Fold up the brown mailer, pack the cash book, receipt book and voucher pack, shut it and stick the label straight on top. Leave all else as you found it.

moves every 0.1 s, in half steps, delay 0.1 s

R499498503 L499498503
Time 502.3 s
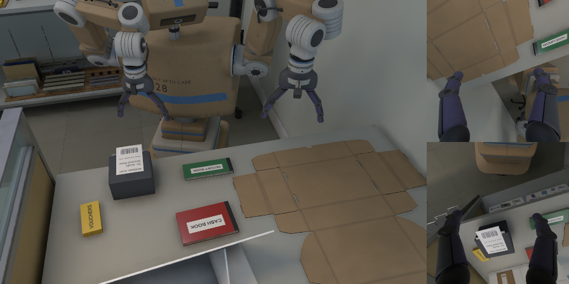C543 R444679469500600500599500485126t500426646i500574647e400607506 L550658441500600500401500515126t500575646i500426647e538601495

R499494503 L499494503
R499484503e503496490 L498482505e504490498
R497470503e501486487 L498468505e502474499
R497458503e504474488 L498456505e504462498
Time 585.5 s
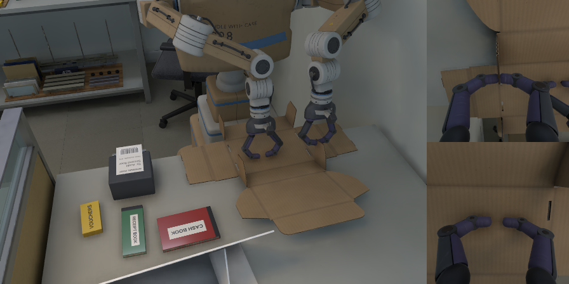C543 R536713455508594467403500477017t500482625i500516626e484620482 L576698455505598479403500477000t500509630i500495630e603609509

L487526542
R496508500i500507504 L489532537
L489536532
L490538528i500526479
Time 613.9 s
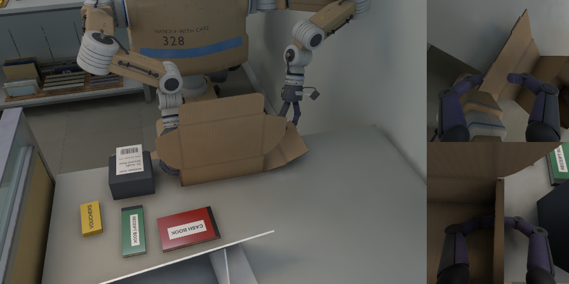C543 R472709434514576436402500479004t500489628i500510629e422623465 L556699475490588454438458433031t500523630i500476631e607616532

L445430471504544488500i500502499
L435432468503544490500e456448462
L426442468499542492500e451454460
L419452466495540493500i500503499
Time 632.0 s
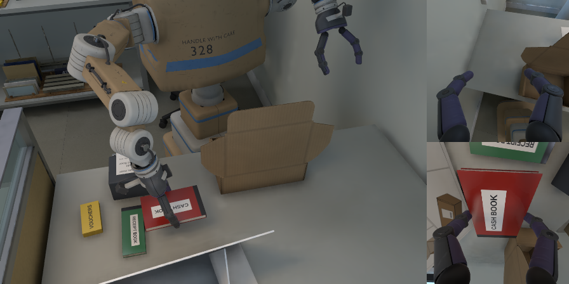C543 R469687391524597506473501596094t500445646i500555647e427609435 L586637470530576442411500455092t500556646i500447646e598571551

R433442562e413466531 Lt500493500i500512500
R449444577503502501500e422468536 Lt500492500i500512500
R470448590e428470540 Lt500492500i500512500
R493454598503502501500e442478537 Lt500492500i500512500
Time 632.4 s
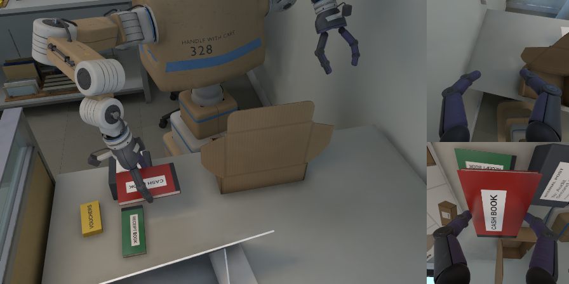C543 R455675402524597506474501597094t500445646i500555647e406601443 L586637470530576442411500455069t500547646i500462647e598571551

R517466599504502500500e462490524 Lt500492500i500512500
R536474600e480492515 Lt500489500i500511500
R555482596504502498500e500490504 Lt500488500i500505500
R568490587e521488494 Lt500488500i500504500
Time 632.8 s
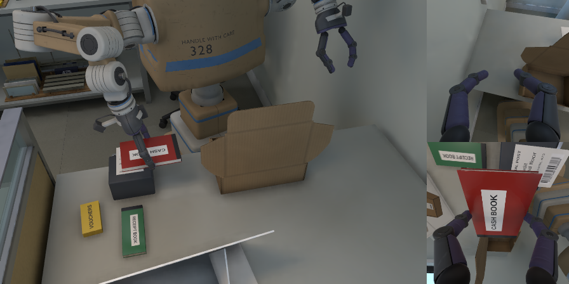C543 R457668423524597506476500597094t500445646i500555647e395598449 L586637470530576442411500455043t500536646i500476647e598571550

R580500575e543482484 Lt500492500i500501500
R589508565504500498500 Lt500493498i500514496
R598514555503502497500 Lt500496500i500501500
R601518545 Lt500492498i500511496
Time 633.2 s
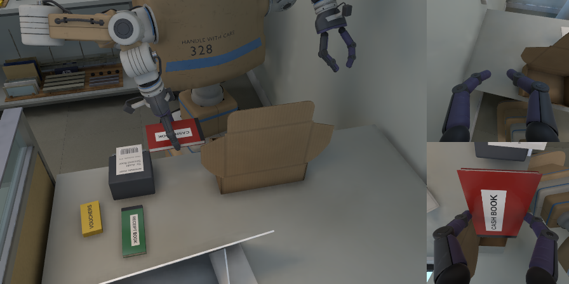C543 R473668438524597506477500597094t500445646i500555647e403595447 L586637470530576442411500455025t500523646i500482646e598571550

R605522535 Lt500483494i500520491
R609526529 Lt500501501i500495502
R607532519
R604532511499502498500 Li500485505
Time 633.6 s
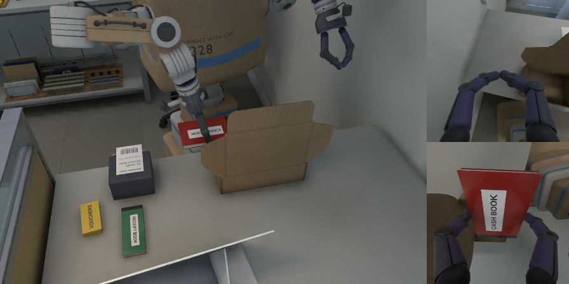C543 R495674445525597506478499597094t500445646i500555647e424594441 L586637470530576442411500455000t500512643i500495641e598571550

R604534505
R601538500
R592546497
R576554495497502499500
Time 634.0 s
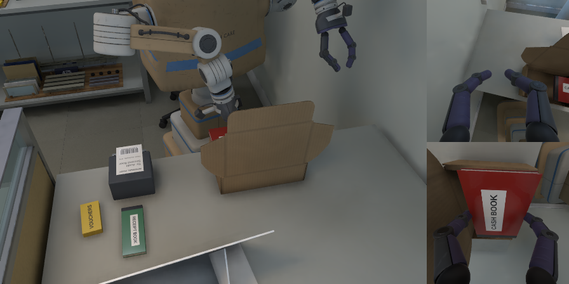C543 R516681446525597506478499598094t500445646i500555647e446598440 L586637470530576442411500455024t500521646i500481647e598571550

R550566497
R526576500
R510576503
R503570501e516544496
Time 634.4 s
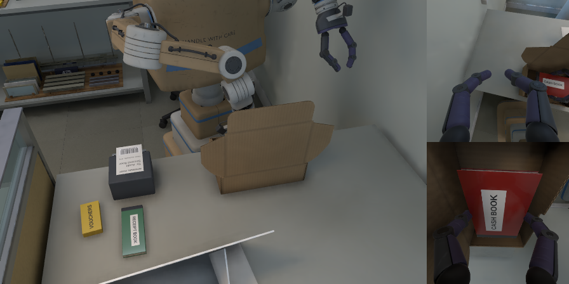C543 R528695444524597505479500598094t500445646i500555647e459608441 L587637470530576442411500455024t500521646i500480647e598571551

R499552503
R499532503
R499514503
R498504501
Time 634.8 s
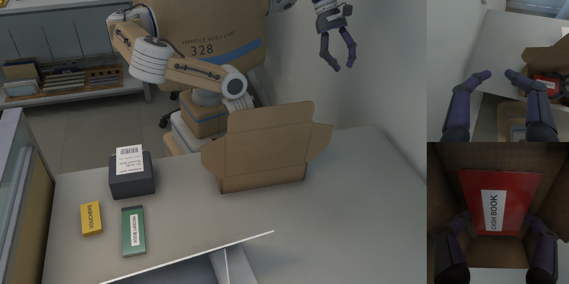C543 R529707445525597505479500598094t500445646i500555647e461615440 L586637470530576442411500455024t500521646i500480647e598571551

hold
hold
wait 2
R496496500 L496496502
L494496502
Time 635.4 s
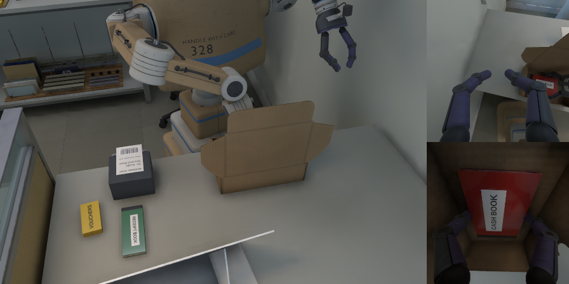C543 R528708444525597505479500598094t500445646i500555647e461615440 L586637470530576442411500455024t500521646i500480647e598571551

hold
R498496501
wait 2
Rt500509501i500487501
R498490501t500501500i500500501
R496466502t500498500i500502500
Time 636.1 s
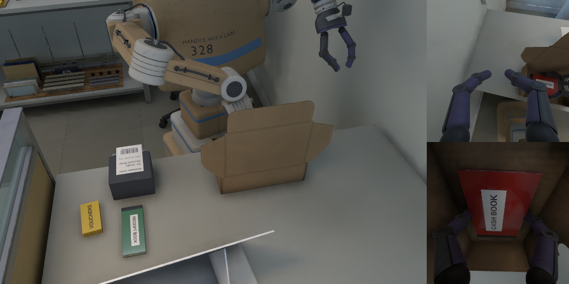C543 R528708444525597505479500598094t500444646i500555647e461615440 L586637470530576442411500455024t500521646i500480647e598571550

R492442501t500496500i500503500
R487422499t500493500i500505500
R476416499t500495500i500504500
R455432497503510503500
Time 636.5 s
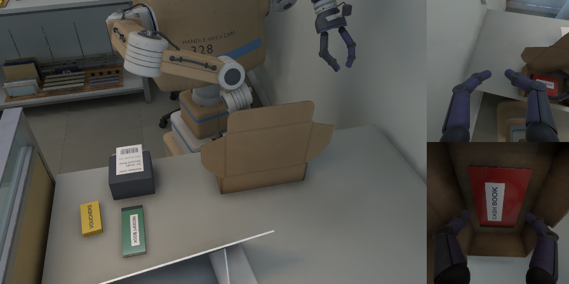C543 R527697444525597505479501598103t500440647i500559647e458609440 L586637470530576442411500455024t500521646i500480647e598571550

R435454494504520505500
R416474491505528507500e435480490
R401490486506534508500e426488489
R395500482508538510500i500501499e422500489
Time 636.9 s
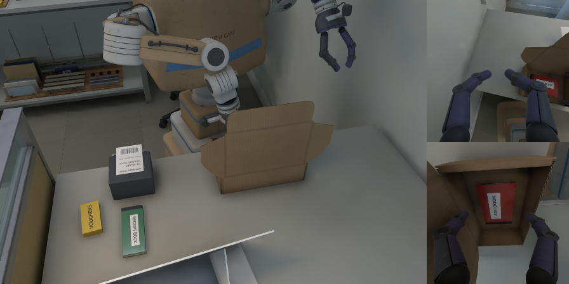C543 R515687443524597503492498600108t500437646i500561647e446602439 L586637470530576442411500455024t500521646i500480647e598571550

R395502476508540510500e422502493
R400502467506544510500
R403502460507548512500
R411502452507550512500
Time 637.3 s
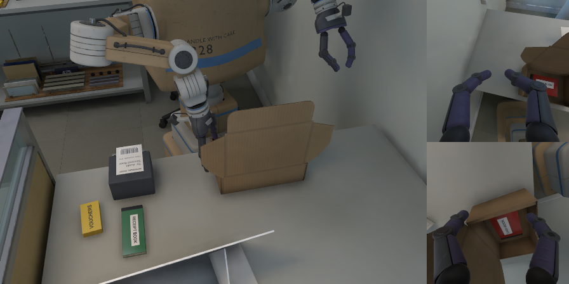C543 R490687436518598502526494596108t500437646i500562646e425602438 L586637470530576442411500455024t500521646i500480647e598571551

R414502444507552512500
R420502436506554510500
R425502429505554511500
R430502425502552510500e490502502
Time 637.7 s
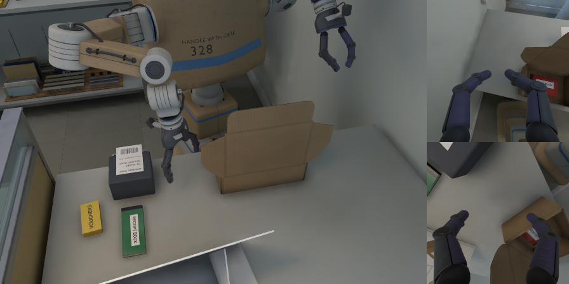C543 R474688425512599502557492582109t500437646i500562646e416604438 L586637470530576442411500455024t500521646i500480647e598571550

R432502420502552510500
R436500418502550510500
R437500420499546509500
R437500420497544510500
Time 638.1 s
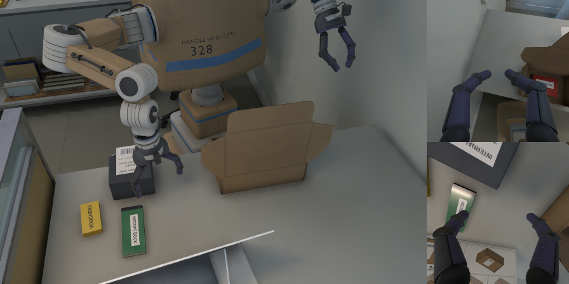C543 R460689408506600502584494555109t500437646i500562646e414605438 L586637470530576442411500455024t500521646i500480647e598571550

R438500424497542508500
R447498435496534506500
R457498448498526505500
R477496470497514503500
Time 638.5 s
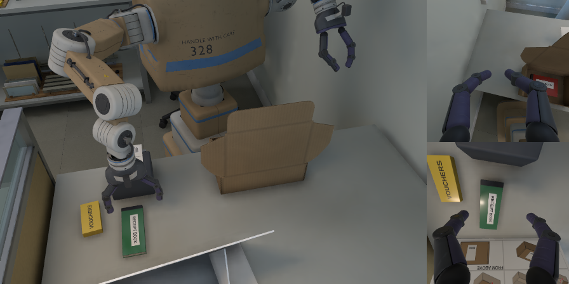C543 R446690392502600501596498527109t500437646i500562646e418607437 L586637470530576442411500455024t500521646i500480647e598571550

hold
hold
hold
hold
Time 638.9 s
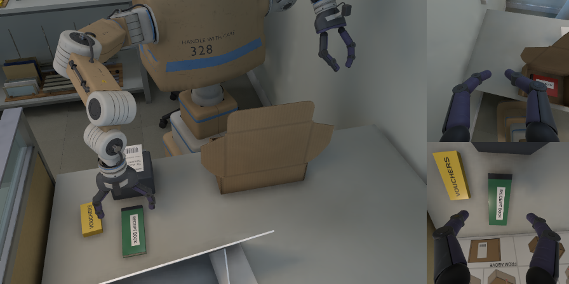C543 R443690388500600500598500521109t500437646i500562646e421608436 L586637470530576442411500455024t500521646i500480647e598571551

hold
R502498504
R504498505
hold
hold
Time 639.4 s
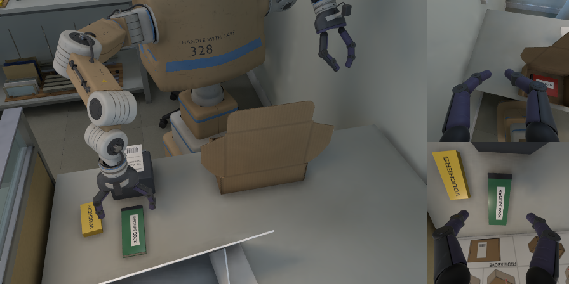C543 R444690388500600500598500521109t500437646i500562646e421608436 L586637470530576442411500455024t500521646i500480647e598571550

hold
R502522504t500512499i500487500
R503548503
R503566503t500510499i500488500
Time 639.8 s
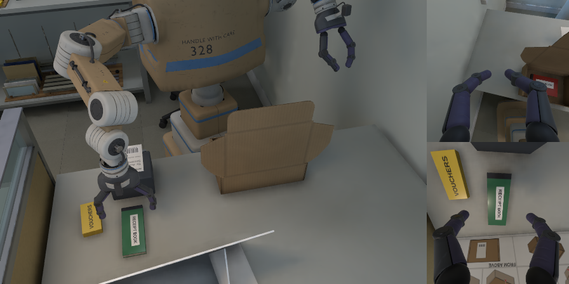C543 R444692388500600500598500521102t500440646i500559646e421609436 L586637470530576442411500455024t500521646i500480647e598571551

R502568504t500505500
R502556504t500504500
R502538504t500496501i500493500
R502518504t500499500i500499500
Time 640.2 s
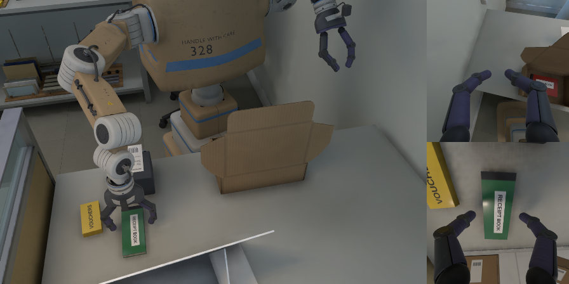C543 R444706388500600500598500521080t500451646i500548646e422617434 L586637470530576442411500455024t500521646i500480647e598571551

Rt500502500i500495500
Ri500502500
hold
Ri500503500
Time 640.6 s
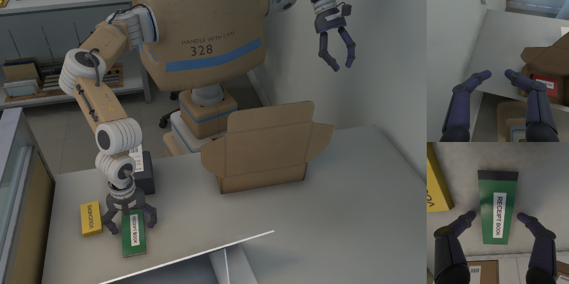C543 R445709388500600500598500521076t500452646i500545646e422619434 L586637470530576442411500455024t500521646i500480647e598571551

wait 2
R497496503
hold
R500496504
hold
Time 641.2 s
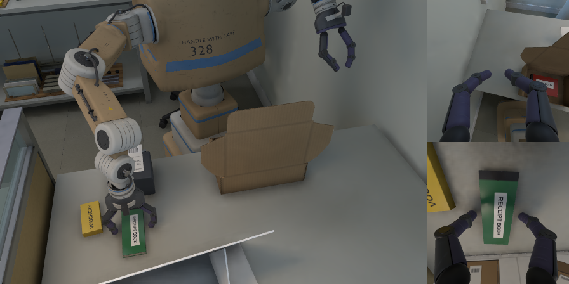C543 R444709388500600500598500521078t500452646i500546646e421619434 L586637470530576442411500455024t500521646i500480647e598571550

hold
Rt500512500i500488500
hold
Rt500511500i500488500
Rt500501500i500498500
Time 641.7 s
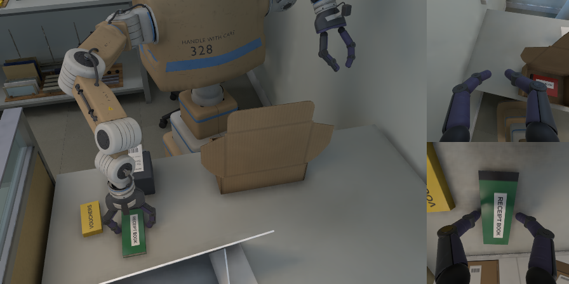C543 R444709388500600500598500521060t500461646i500538646e421619434 L586637470530576442411500455024t500521646i500480647e598571550

Rt500506499i500491499
Rt500512497i500482496
Rt500516496i500476494
Rt500515497
Rt500517497i500476494
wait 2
R499468503e507476501
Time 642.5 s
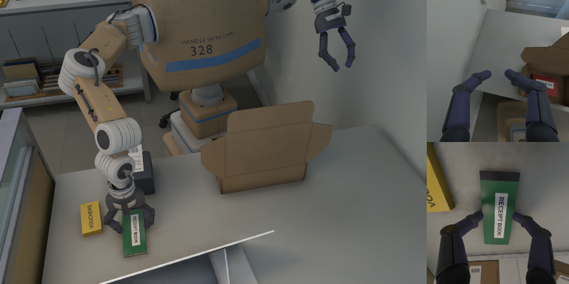C543 R444709388500600500598500521052t500466646i500534646e421619434 L586637470530576442411500455024t500521646i500480647e598571551

R499436503e509464505
R502408504e509454507
R503398507e513448510
R506402519501494502500
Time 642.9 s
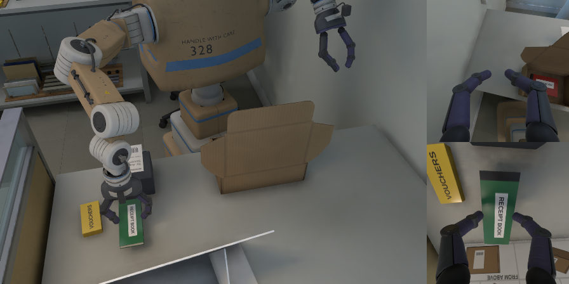C543 R444692388500600500598500521052t500466646i500534646e421609436 L586637470530576442411500455024t500521646i500480647e598571551

R513414536501486502500
R521438561500474500500e474450521
R530460583498462501500e465452525
R536476598499456503500e473462524
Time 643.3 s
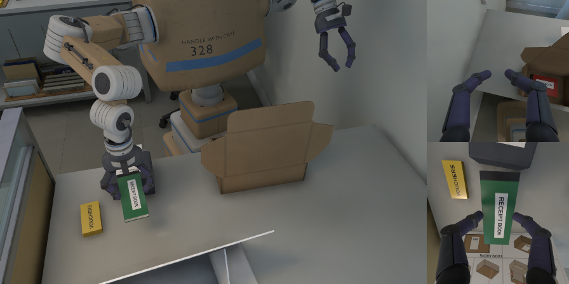C543 R448680397500600499594500534052t500466646i500534646e417600439 L586637470530576442411500455024t500521646i500480647e598571551

R540486603501454502500e483474518
R545490600503452501500
R554492599504452500500
R562496598504450500500
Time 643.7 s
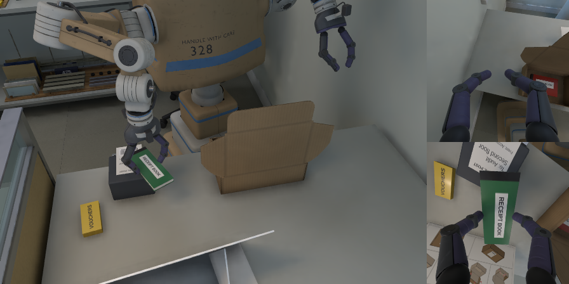C543 R458677420499600498574502567052t500466646i500534646e412593444 L586637470530576442411500455024t500521646i500480647e598571550

R568500591504448500500
R575504584504448500500
R582506574504448500500e576486495
R593508563504448498500e590488498
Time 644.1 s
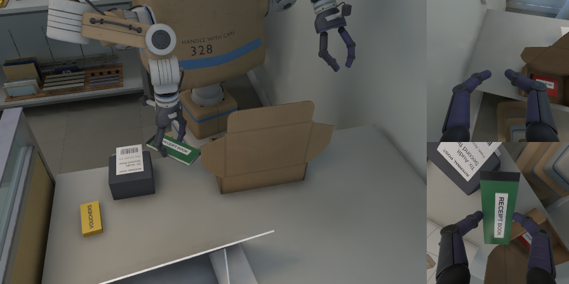C543 R471678435499600499548502588052t500466646i500534646e419591443 L586637470530576442411500455024t500521646i500480647e598571550

R597512551504452498500e595496500
R602514538504454498500
R603514525503456497500
R609516514501456497500
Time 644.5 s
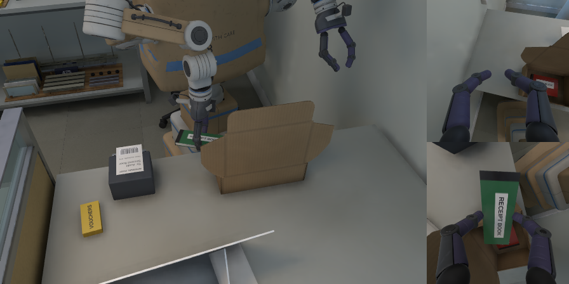C543 R492681444498600500515500599052t500466646i500534646e439589444 L586637470530576442411500455024t500521646i500480647e598571550

R607516504499460498500
R602520495498464496500
R589526490498470496500
R566544488498478496500
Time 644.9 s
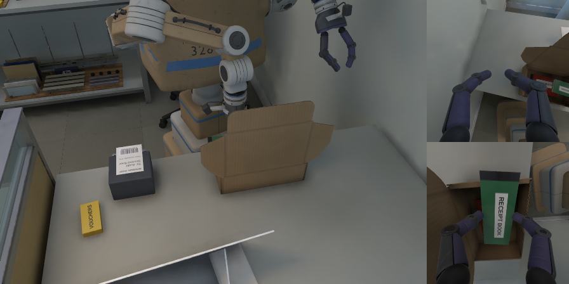C543 R514685445499600501487499599052t500466646i500534646e461593448 L586637470530576442411500455024t500521646i500480647e598571550

R542558491499488498500
R517566495
R504564498
R497550499
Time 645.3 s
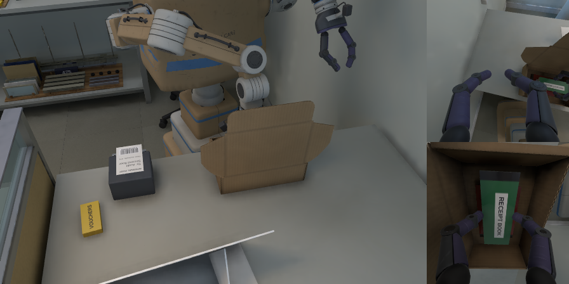C543 R522698443499600501479499598052t500466646i500534646e473602451 L586637470530576442411500455024t500521646i500480647e598571550

R496532500
R496516502
hold
R498498501499500498500
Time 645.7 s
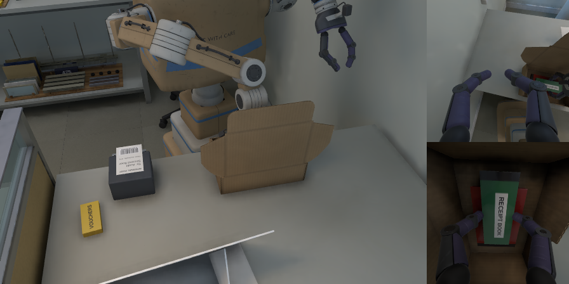C543 R522704443499600501479499598052t500466646i500534646e474608449 L586637470530576442411500455024t500521646i500480647e598571551

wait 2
R496496502
hold
Rt500508499i500487498
R498496501t500499500i500499500
R498480501t500498500i500502500
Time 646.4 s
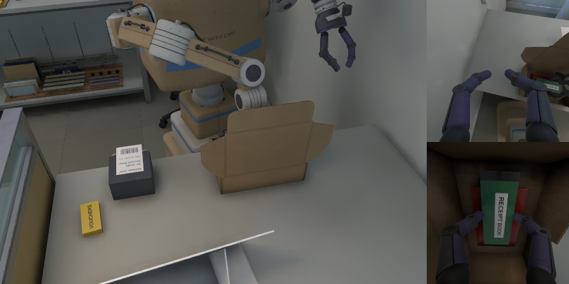C543 R522704443500600500479500598052t500465646i500534646e473608449 L586637470530576442411500455024t500521646i500480647e598571550

R498454501t500497500i500504500
R492434501t500493500i500508500
R478426500500502500500
R458432498500510500500i500504500
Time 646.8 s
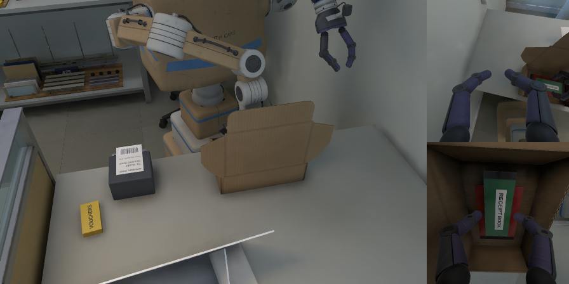C543 R522696443500600500479500598062t500461646i500539647e471603450 L586637470530576442411500455024t500521646i500480647e598571551

R435452494501518502500
R414470490501526502500
R401482486501530502500e412482471
R394486483501534502500e405486474
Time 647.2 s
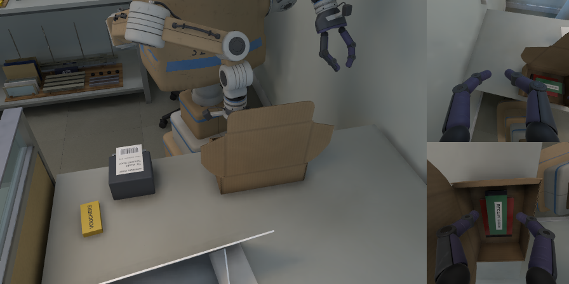C543 R510686441500600500491500600069t500456646i500543647e458595446 L586637470529576442411500455024t500521646i500480647e598571550

R396488478501534502500e405492480
R398488473501534502500e408498486
R396488469501536502500e406500491
R399486464501538502500e410502498
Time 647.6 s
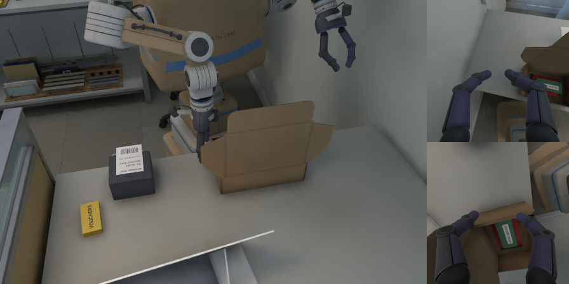C543 R488684437500600500516500599069t500456646i500543647e437593441 L586637470530576442411500455024t500521646i500480647e598571551

R404488461501540502500e419506503
R406490454501542502500e422510506
R407492452499540503500e429512507
R408496449499540503500e438516508
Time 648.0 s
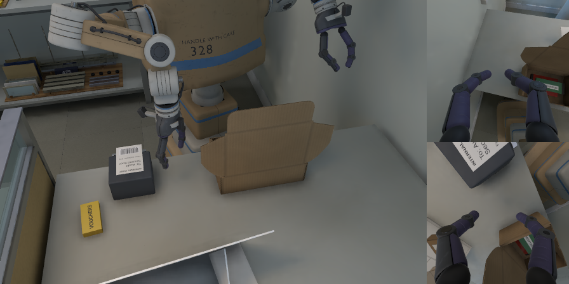C543 R467681428500600500544500590069t500456646i500543647e418594442 L586637470530576442411500455024t500521646i500480647e598571551

R412498448498540501500e445518509
R411502446498542501500e454518510
R413504445499540503500
R411508446499540503500
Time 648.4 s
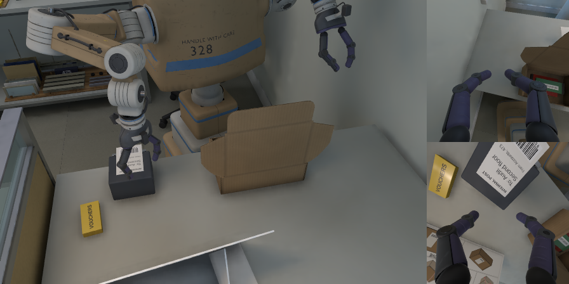C543 R448682417500600500568500573069t500456646i500543647e404598445 L586637470530576442411500455024t500521646i500480647e598571550

R412514448498540501500
R410518450498538501500
R414522453498536501500
R421522459498532501500
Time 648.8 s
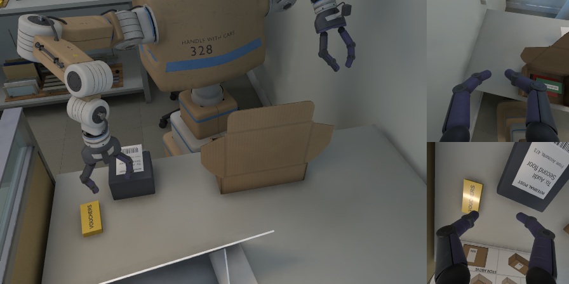C543 R429685405500600501586499551069t500456646i500543647e397603446 L586637470530576442411500455024t500521646i500480647e598571551

R433520467498526501500e498512496
R455512480497518503500
R481502491
R497496499498502501500
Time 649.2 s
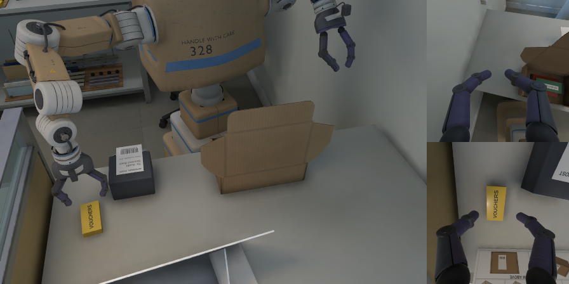C543 R414690398500600501595499532069t500456646i500543647e395606446 L586637470530576442411500455024t500521646i500480647e598571551

hold
hold
R503522503
R505548502
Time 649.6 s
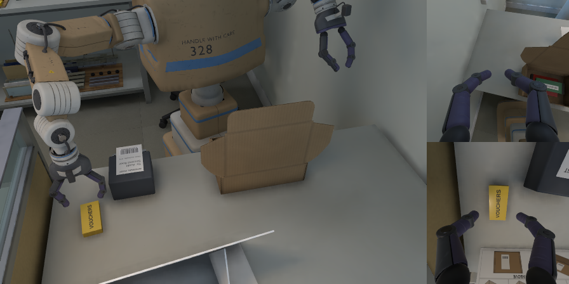C543 R414690397500600500595500531069t500456646i500543647e395606446 L586637470530576442411500455024t500521646i500480647e598571551

R503566503
R503570501e503550486
R501556502e498548490
R500538504e504526494
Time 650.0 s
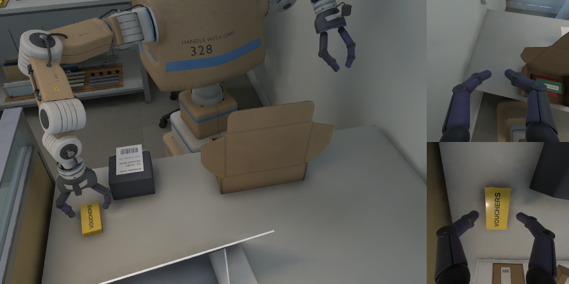C543 R415703397500600500595500532069t500456646i500543647e396614444 L586637470530576442411500455024t500521646i500480647e598571550

R502518504e503512497
hold
hold
hold
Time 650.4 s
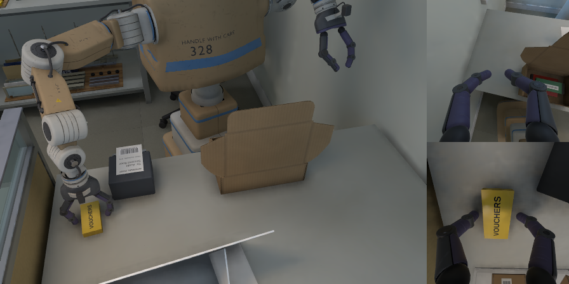C543 R414709397500600500595500532069t500456646i500543647e395617443 L586637470530576442411500455024t500521646i500480647e598571551

Rt500506500i500494500
Rt500512500i500488500
Rt500512500i500488500
Rt500512500i500488500
